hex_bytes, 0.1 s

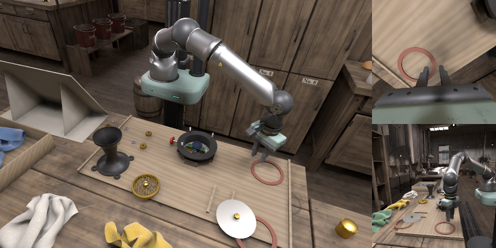R 296 563 544, 0 100 0, -58 0 81, 27. Camera 610, 4 62 78, 100 -6 0

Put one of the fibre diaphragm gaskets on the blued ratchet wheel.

80380585F800800800C20
